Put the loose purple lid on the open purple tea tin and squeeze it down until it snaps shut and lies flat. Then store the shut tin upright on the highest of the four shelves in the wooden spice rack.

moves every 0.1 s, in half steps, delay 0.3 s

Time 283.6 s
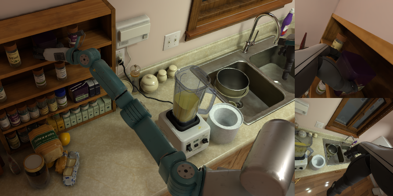C547 R617657436500600500523500597096t515488623i521606624m504606625e645661375 L411710507450529582585499552077t515498625i521406626m504406625e505727436

Lt500501500i500499500m500499500
Lt500501500i500499500m500499500
L501500502t500501500i500498500m500498500
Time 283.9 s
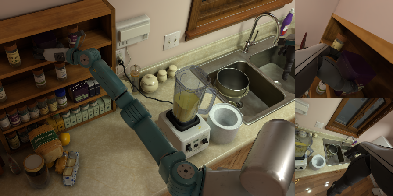C547 R617657436500600500523500597096t515488623i521606624m504606625e645661375 L411710507450530582585499552078t515499624i521405626m504406625e505727436

Lt500501500m500498500
Lt500506500i500496500m500494500
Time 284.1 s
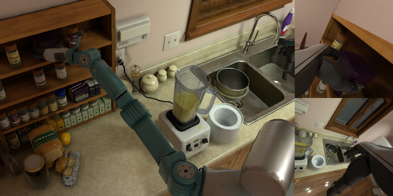C547 R617657436500600500523500597096t515488623i521606624m504606625e645661375 L411710507450530582585499552082t515501624i521404626m504405625e505727436

Lt500512498i500493498m500490500
Lt500512497i500492498
Lt500507498
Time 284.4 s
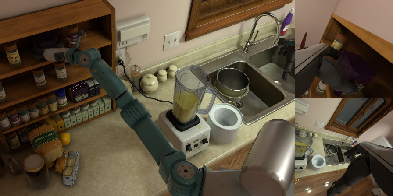C547 R617657435500600500523500597096t515488623i521606624m504606625e645661375 L411710507450530582585499552085t515503624i521401626m504403625e505727436

Lt500501500i500498500
Lt500498501
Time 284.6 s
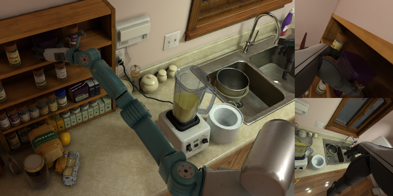C547 R617657436500600500523500597096t515488623i521606624m504606625e645661375 L411710507450530582585500552096t515510623i521397625m504396625e505727436

Li500502501
Li500501500
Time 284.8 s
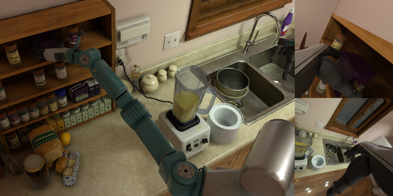C547 R617657436500600500523500597096t515488623i521606624m504606625e645661375 L411710508450530582585500552096t515515622i521392624m504394625e505727436

hold
hold
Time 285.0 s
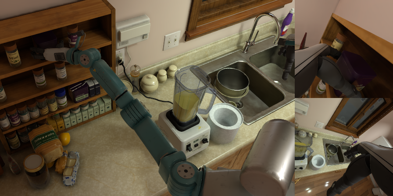C547 R617657436500600500523500597096t515488623i521606624m504606625e645661375 L411710508450530582585500552096t515513623i521394624m504394625e505727436

Li500497499
hold
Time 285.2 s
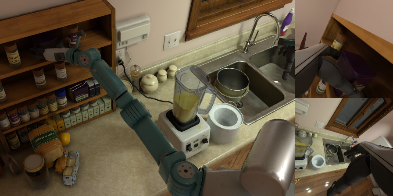C547 R617657436500600500523500597096t515488623i521606624m504606625e645661375 L411710508450530582585500552096t515513623i521396625m504394625e505727436

Li500495498
Li500498499
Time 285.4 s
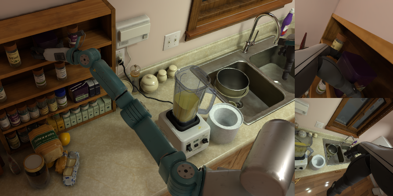C547 R617657435500600500523500597096t515488623i521606624m504606625e645661375 L411710507450529582585500552096t515513623i521398625m504394625e505727436

hold
hold
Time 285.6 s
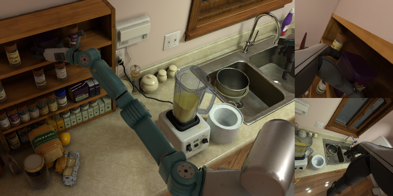C547 R617657436500600500523500597096t515488623i521606624m504606625e645661375 L411710508450530582585500552096t515513623i521395624m504394625e505727436

hold
Li500496499
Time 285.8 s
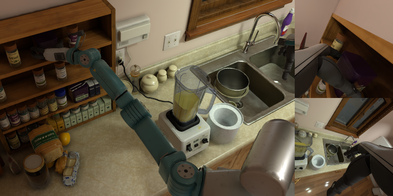C547 R617657436500600500523500597096t515488623i521606624m504606625e645661375 L411710508450530582585500552096t515513623i521397625m504394625e505727436

hold
Lt500499500
L500498500i500499500
hold
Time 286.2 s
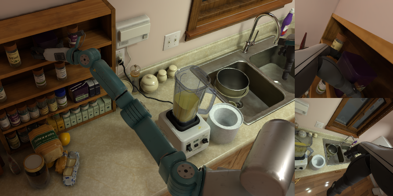C547 R617657436500600500523500597096t515488623i521606624m504606625e645661375 L411710508450530582585500552096t515513623i521395625m504394625e505727436

L501498497i500501500
L505498490
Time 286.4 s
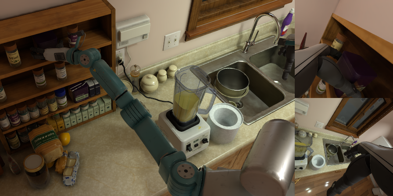C547 R617657436500600500523500597096t515488623i521606624m504606625e645661375 L411710508450530582585500552096t515512623i521393624m504394625e505727436

L514500477
L524498462
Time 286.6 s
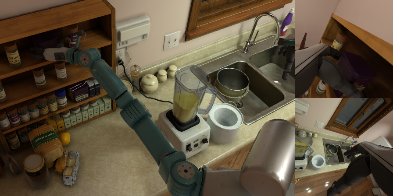C547 R617657436500600500523500597096t515488623i521606624m504606625e645661375 L411710507450530582585500552096t515512623i521394624m504394625e505727436

L532498449
L539498441499500498500
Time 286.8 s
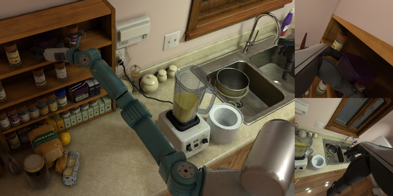C547 R617657436500600500523500597096t515488623i521606624m504606625e645661375 L412710506450530582585500552096t515512623i521398625m504394625e507731438

L543500433
L546500427
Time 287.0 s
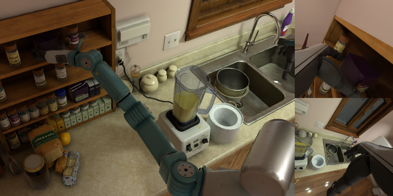C547 R617657436500600500523500597096t515488623i521606624m504606625e645661375 L415709501450529582585500552096t515512623i521398625m504394625e511737439

L549500423
L549498423
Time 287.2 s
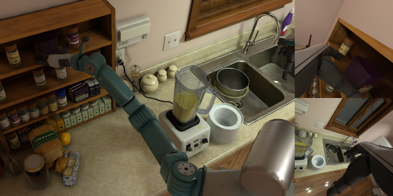C547 R617657436500600500523500597096t515488623i521606624m504606625e645661375 L420709494451530582586499552096t515512623i521398625m504394625e516742440

L545498428
L533498447
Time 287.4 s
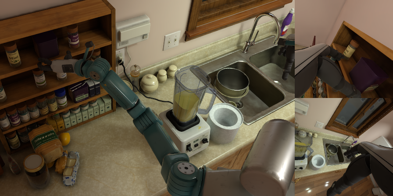C547 R617657436500600500523500597096t515488623i521606624m504606625e645661375 L425709486451530582586499552096t515512623i521398625m504394625e520747441

L521498466
L509500485
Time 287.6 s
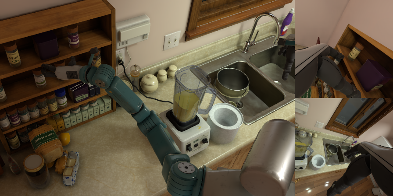C547 R617657436500600500523500597096t515488623i521606624m504606625e645661375 L430709478451530582586499552096t515512623i521398625m504394625e524751441

hold
hold
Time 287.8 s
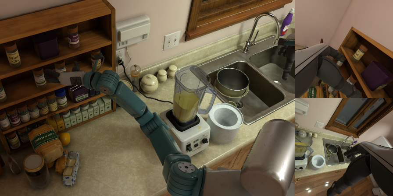C547 R617657435500600500523500597096t515488623i521606624m504606625e645661375 L433709473451530582586499552096t515512623i521398625m504394625e525752441

hold
L500498500
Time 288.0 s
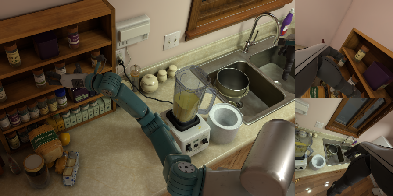C547 R617657436500600500523500597096t515488623i521606624m504606625e645661375 L434709471451530582586499552096t515512623i521398625m504394625e525752441

hold
hold
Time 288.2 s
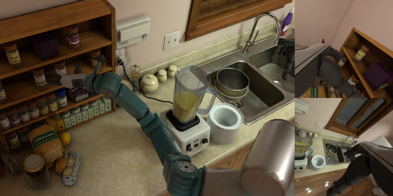C547 R617657436500600500523500597096t515488623i521606624m504606625e645661375 L434709472451530582586499552096t515512623i521398625m504394625e525752441

hold
hold
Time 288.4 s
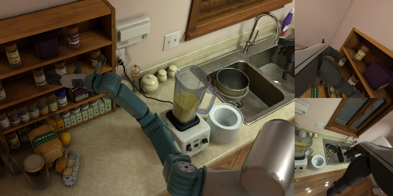C547 R617657436500600500523500597096t515488623i521606624m504606625e645661375 L434709472451530582586499552096t515512623i521398625m504394625e525752441

hold
hold
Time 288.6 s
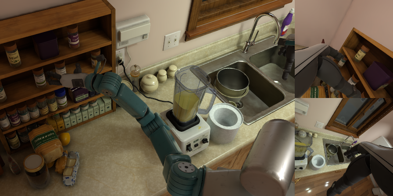C547 R617657436500600500523500597096t515488623i521606624m504606625e645661375 L434709472451530582586499552096t515512623i521398625m504394625e525752441

hold
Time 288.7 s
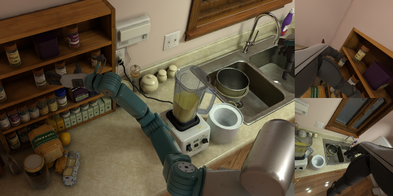C547 R617657436500600500523500597096t515488623i521606624m504606625e645661375 L434709472451530582586499552096t515512623i521398625m504394625e525752441

hold
hold
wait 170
done
